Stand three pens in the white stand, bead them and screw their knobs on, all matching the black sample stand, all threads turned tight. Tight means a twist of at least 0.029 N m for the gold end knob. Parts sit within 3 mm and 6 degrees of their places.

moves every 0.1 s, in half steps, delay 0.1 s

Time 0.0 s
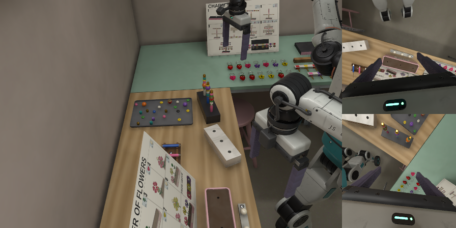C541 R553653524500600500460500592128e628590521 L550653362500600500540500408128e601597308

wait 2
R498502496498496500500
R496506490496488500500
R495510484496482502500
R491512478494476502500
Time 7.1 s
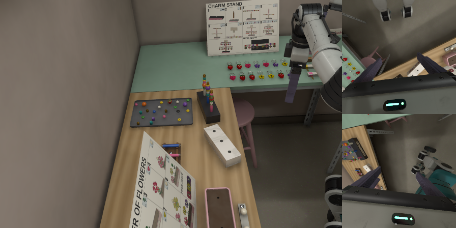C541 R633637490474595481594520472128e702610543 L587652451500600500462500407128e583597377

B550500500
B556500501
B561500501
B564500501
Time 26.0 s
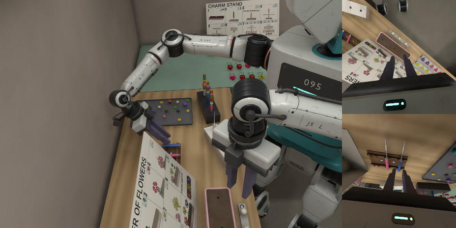C541 R478701444557582499502500600023e489622496 L526643345500600500570500429030e598595337

hold
R500512500
R500526502500502500500
R500536502e498506492
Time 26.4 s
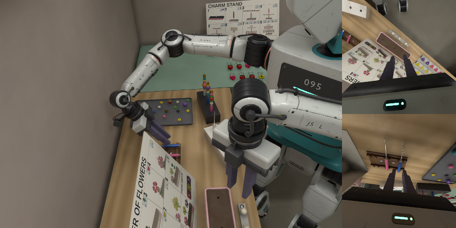C541 R478703444557582498502500600023e489622496 L526643345500600500570500429030e598595337

R500538500
R500532500
R500522500
R500510500
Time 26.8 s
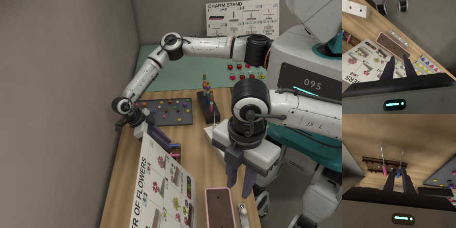C541 R478710444557582498503500600023e489624494 L526643345500600500570500429030e598595337

hold
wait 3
R500500500500500500477
hold
hold
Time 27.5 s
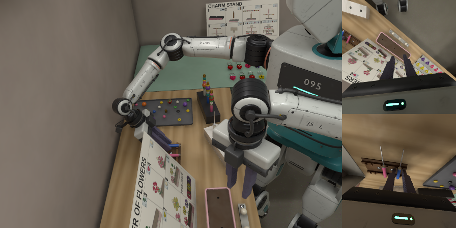C541 R478711444557582498503500600023e489625494 L526643345500600500570500429030e598595337

hold
hold
hold
R500488500
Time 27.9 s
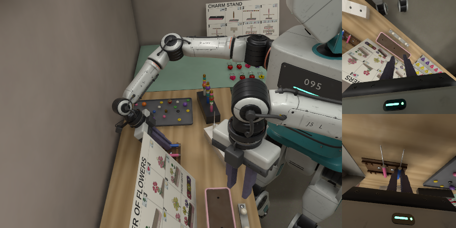C541 R478711444557582498503500600011e488625493 L526643345500600500570500429030e598595337

R502468500
R508454498502502504500
R518454499506506508500
R522466497512510512500
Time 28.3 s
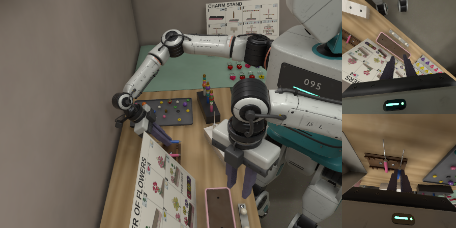C541 R479704444554584498504499600011e489623496 L526643345500600500570500429030e598595337

R522480497517516517500
R524490497519518521500
R528492499519518523500
R530492497519520523500e507486514
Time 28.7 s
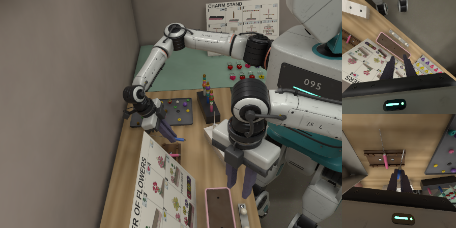C541 R484700443542591504517488598011e492619503 L526643345500600500570500429030e598595337

R532492497519520523500e504482504
R532492497519518523500
R532492497519518523500
R532490499519520523500
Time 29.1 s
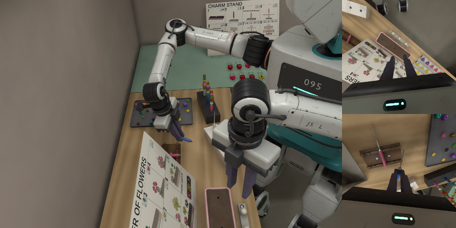C541 R491698443526596513534479592011e493616505 L526643345500600500570500429030e598595337

R530490499519520525500
R530490499521520523500
R528490499521520523500
R528490499519520523500
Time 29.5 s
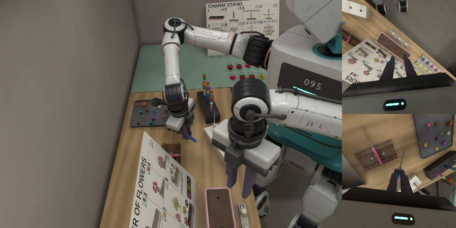C541 R498695442509596527553473580011e491611497 L526643345500600500570500429030e598595337

R534488499519520523500
R536488499519520525500e493468432
R536486499521518525500
R538486499521518523500
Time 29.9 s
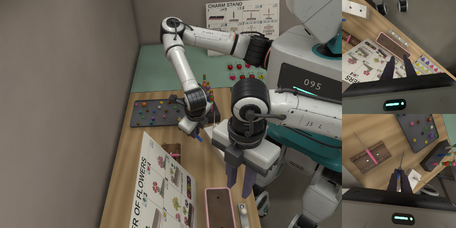C541 R506693442495591541569474567011e489605483 L526643345500600500570500429030e598595337

R538488499519520523500
R534488499519520523500
R532488499519520523500
R534488499519520523500
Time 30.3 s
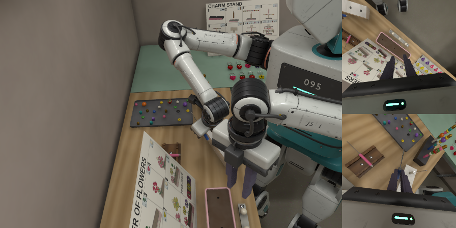C541 R514690442487582555583479552011e490602464 L526643345500600500570500429030e598595337

R536490499519520523500
R538490499519518523500
R538490499519518523500
R538492499519520523500
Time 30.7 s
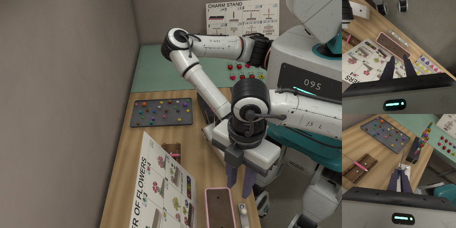C541 R522688442481570569592488537011e495602447 L526643345500600500570500429030e598595337

R536494499519520523500
R532494499517516521500
R524496499511512514500
R514498501506508508500
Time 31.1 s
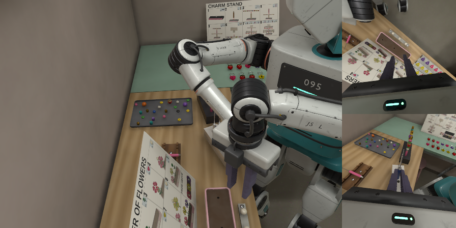C541 R529686442481558579597499525011e500604434 L526643345500600500570500429030e598595337

hold
hold
R500498500500500500500
hold
R500500500
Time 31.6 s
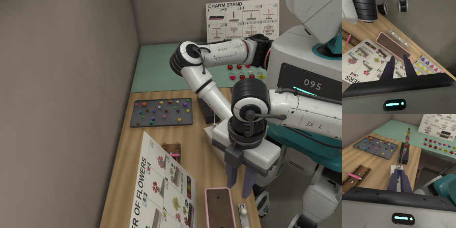C541 R530686442481557580597500523011e501604433 L526643345500600500570500429030e598595337

hold
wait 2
R502514498
R504528496e507512484
R502532498
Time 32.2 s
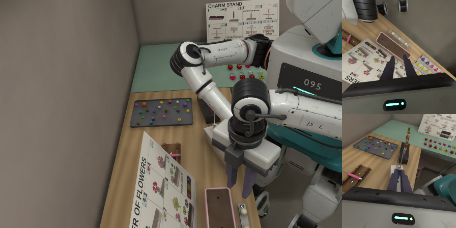C541 R530688442481557580597500523011e501606432 L526643345500600500570500429030e598595337

R500532498
R500534500
R500534500
R500534500
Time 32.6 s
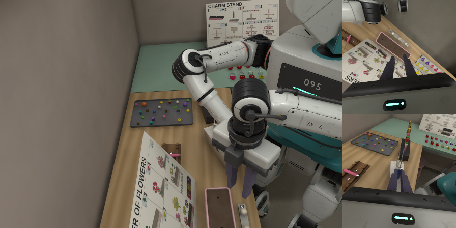C541 R530696442481557580597500523011e502611429 L526643345500600500570500429030e598595337

R500530500
R500518500
hold
hold
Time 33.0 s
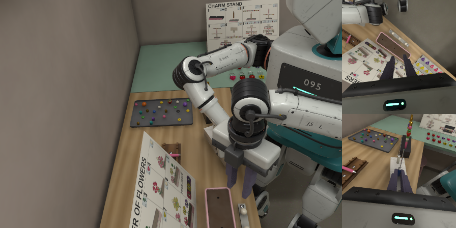C541 R530701442481557580597500523011e502614428 L526643345500600500570500429030e598595337

hold
R500500500500500500512
hold
hold
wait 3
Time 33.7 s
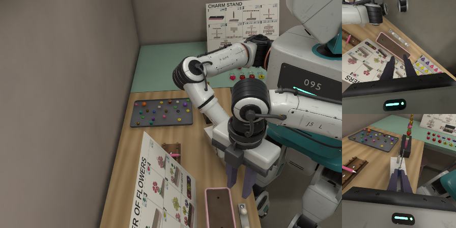C541 R530701442481557580597500523023e502614428 L526643345500600500570500429030e598595337

R502492490
R507480472
R504468456500498500500
R498456448498496498500
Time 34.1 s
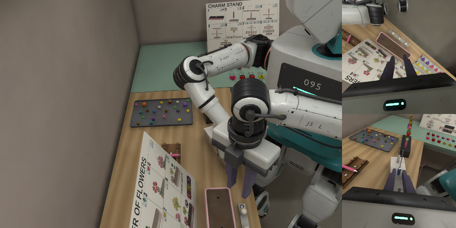C541 R531699439481557580597500523023e503613427 L526643345500600500570500429030e598595337

R490460454492492490500
R481476475487486481500
R470488493483482477500
R464490499481482475500
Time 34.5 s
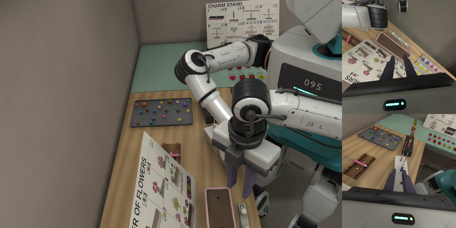C541 R528691430481565574595492531023e501606432 L526643345500600500570500429030e598595337

R460488500479482475500
R460488500479480475500
R462488501481480477500
R462488501481480477500
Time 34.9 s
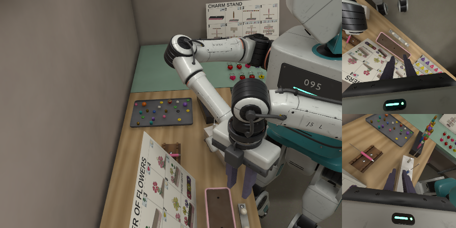C541 R519688430485579560586481547023e493602449 L526643345500600500570500429030e598595337

R462486501481480475500e481492581
R462486501481482475500e485494583
R464488501481482475500
R466488499481480475500
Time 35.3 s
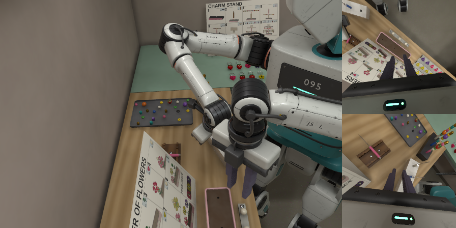C541 R512686430492588547576475560023e490601464 L526643345500600500570500429030e598595337

R466486499481480477500
R466486501481480477500
R464484501481480475500
R462482501481480475500
